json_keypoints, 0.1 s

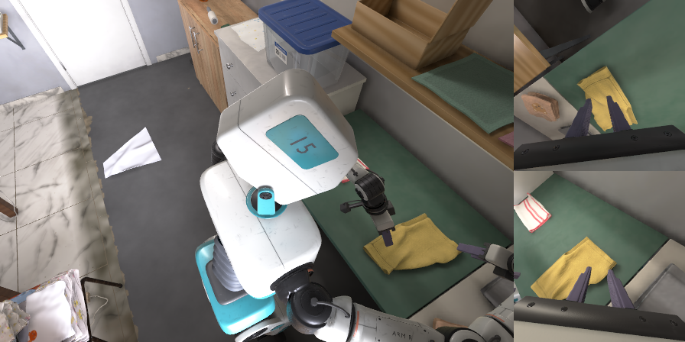R 631 -304 553, 18 49 -85, 63 -72 -29, 39. L 432 -149 554, 28 -36 -89, 36 90 -25, 36. Base. Camera -81 -307 1452, 23 54 -81, 90 -44 -4
{"right": {"points": [609.6, -363.1, 655.3, 612.9, -282.5, 561.7, 649.8, -325.0, 544.9]}, "left": {"points": [397.6, -105.9, 660.7, 441.8, -123.8, 547.1, 421.4, -174.0, 560.8]}, "base": [0.0, 0.0, 0.000]}

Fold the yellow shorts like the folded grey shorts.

{"right": {"points": [608.6, -361.2, 657.9, 608.2, -283.2, 562.0, 647.8, -323.9, 546.8]}, "left": {"points": [403.7, -104.0, 661.8, 442.9, -119.6, 545.4, 429.1, -175.9, 564.3]}, "base": [0.1, 0.0, 0.000]}
